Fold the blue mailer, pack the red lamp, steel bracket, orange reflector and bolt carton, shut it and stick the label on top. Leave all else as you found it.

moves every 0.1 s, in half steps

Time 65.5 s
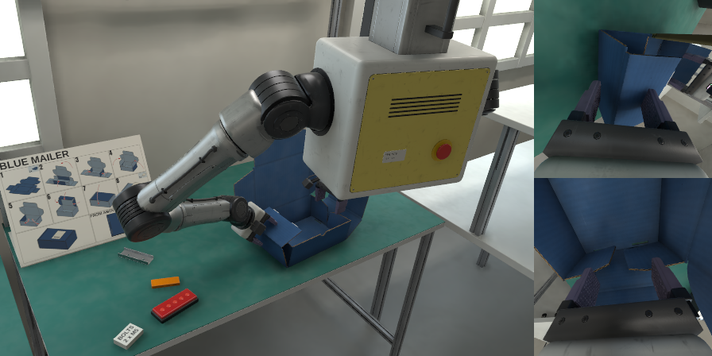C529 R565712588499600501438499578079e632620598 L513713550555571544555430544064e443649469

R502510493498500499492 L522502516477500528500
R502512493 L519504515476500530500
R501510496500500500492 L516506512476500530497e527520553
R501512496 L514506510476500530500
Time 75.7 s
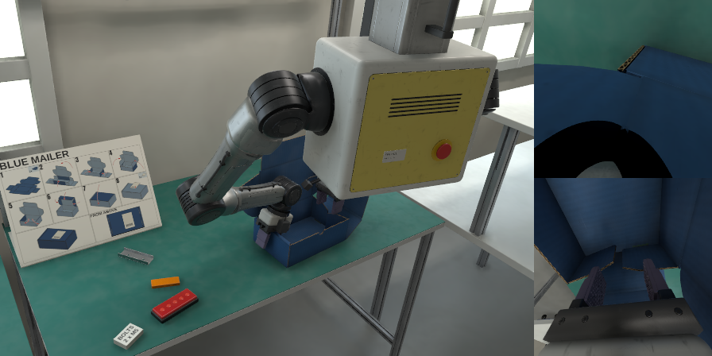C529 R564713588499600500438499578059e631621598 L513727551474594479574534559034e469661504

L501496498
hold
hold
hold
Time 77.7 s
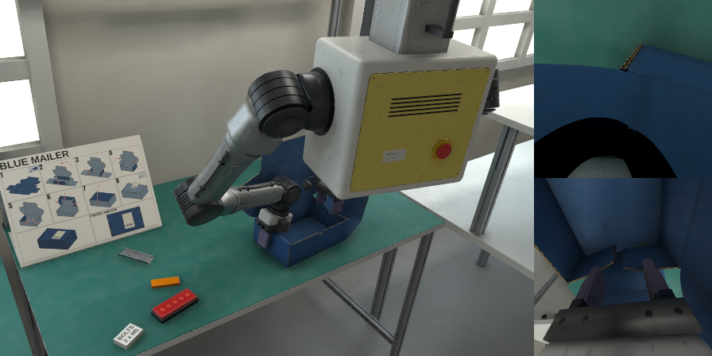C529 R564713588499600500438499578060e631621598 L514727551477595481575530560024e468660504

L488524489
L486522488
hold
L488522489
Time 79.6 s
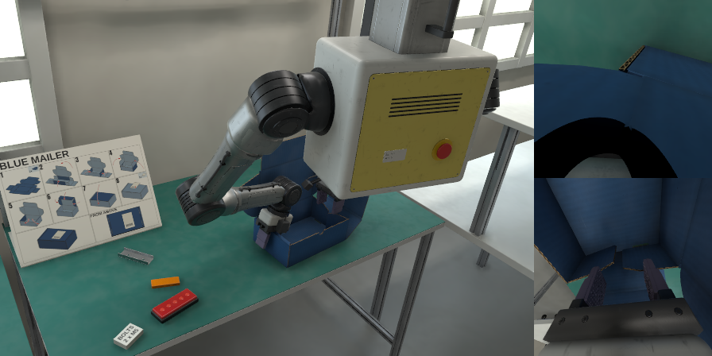C529 R564713588499600500438499578059e631621598 L513727550474594480574533559032e469661504

hold
hold
R502510493
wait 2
L488522489
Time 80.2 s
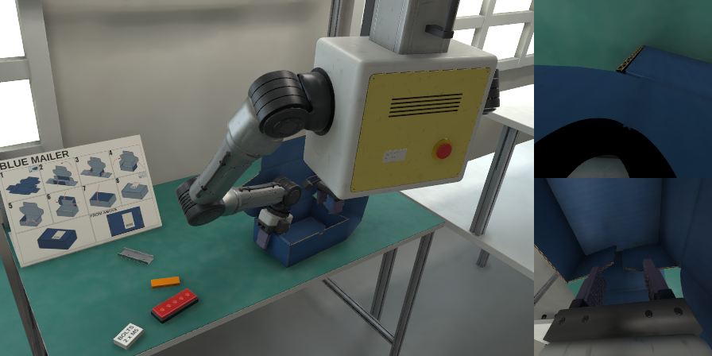C529 R564713588499600500438499578059e631621598 L513727551474595480574532559028e469661504

L491524492497500503504
R502510493499500498503 L493526492
R502510493499500498503
hold
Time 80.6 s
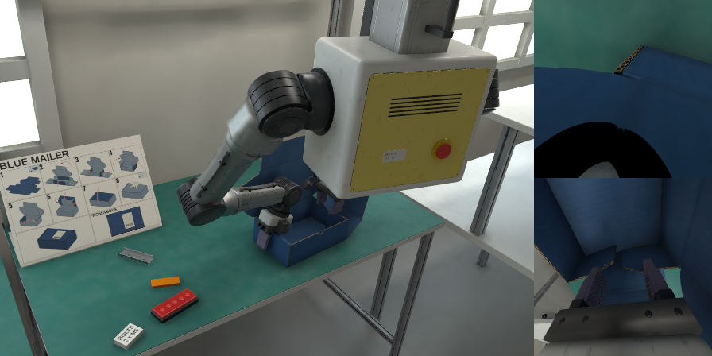C529 R564713588500600500438500578059e631621598 L513728551474594480574533559032e470661504

hold
hold
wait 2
L496506495499500502504
L499494496
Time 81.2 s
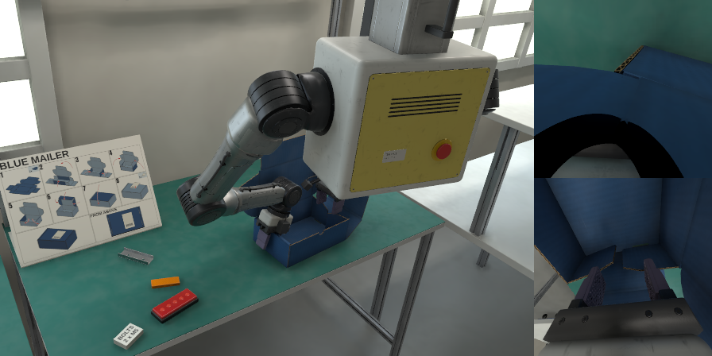C529 R564713588500600500438499578061e631621598 L513727550474594479574534559032e470661504

L501492498
hold
hold
hold
hold
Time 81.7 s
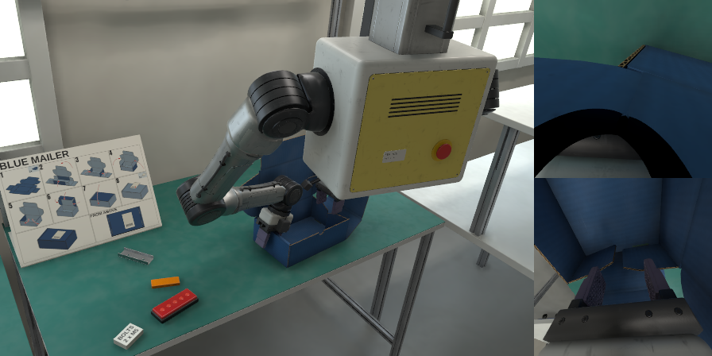C529 R564713588500600500438500578061e631621598 L513726550473594479573534559036e470661505

hold
R505486494499500498493 L505494503515500481500
R505462496499502498500 L508488506528500462497e449490455
R501452502498514501500 L505486503530500462500e447488451
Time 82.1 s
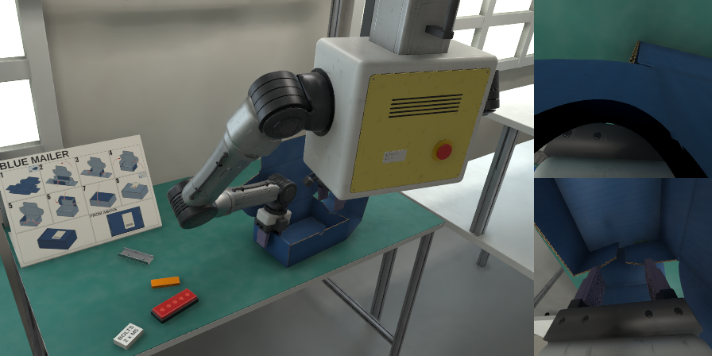C529 R565708587500600500439500579062e632619599 L514725551489599491577514562036e465660500

R502456508496530501500 L504488507524500470500
R510466512496552499500 L506494505514500483495
R512476513496568499492e528496496 L504500501506500492495
R513482515494576500500e529500493 L502500499501500498500
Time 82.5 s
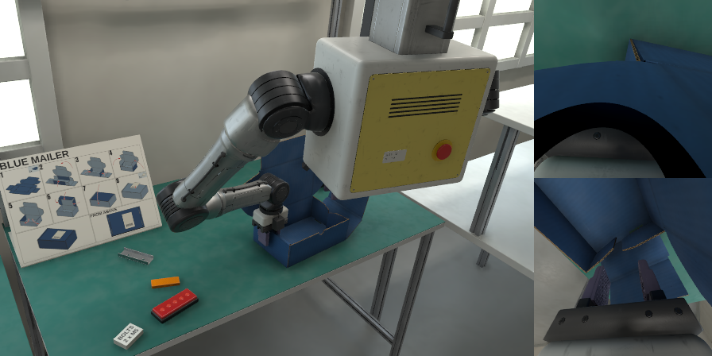C529 R566701590499600497476503597046e638616599 L515723552500600500578500562028e460659494

R510482518494578502500e531500493
R512482517494578502500 L500500500
R511482515494576500496 L500500500500500500496
R511484515494576500500
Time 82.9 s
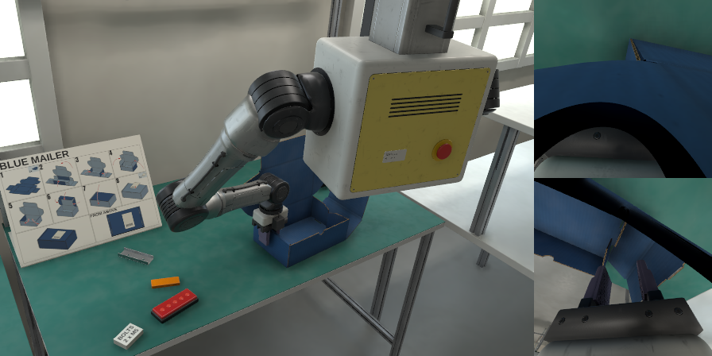C529 R569697593496600494533507594042e644617597 L515723552500600500578500562024e460659494

R512484519494576502500
R520486523491568505500 L500500500
R530492529486556509507
R540500536482540516500e555490481
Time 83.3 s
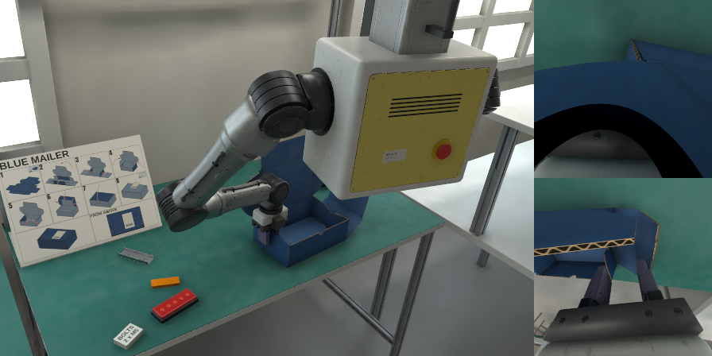C529 R574695599488599489571517568042e652617594 L515723552500600500578500562024e460658494

R551508543477526522516 L500500500500500500497
R561512550475514527500
R566520553473506533517
R557536543470500538500
